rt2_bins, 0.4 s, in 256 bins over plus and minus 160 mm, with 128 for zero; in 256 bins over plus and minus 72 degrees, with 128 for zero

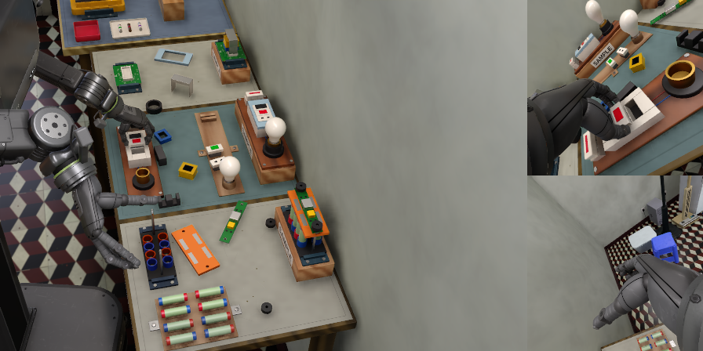R 424 -430 529, 92 0 -39, -19 -88 -44, 81, tips 13 -10 103, 18 89 104, 3 90 105, -11 90 102, -24 88 86. L 283 270 58, 0 0 -100, -96 -27 0, 39, tips 14 -13 104, 20 -64 105, 5 -64 105, -9 -36 47, -18 -35 42. Base. Camera 565 -1099 1339, 3 70 -71, 100 2 6

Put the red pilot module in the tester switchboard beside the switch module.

0 129 129 128 128 128 128 0 128 128 128 128 128 128 128 128 128 128 128 128 128 128 128 128 128 133 128 127 128 107 128 138 129 128 120 129 128 121 129 128 128 128 128 128 128 128 128 128
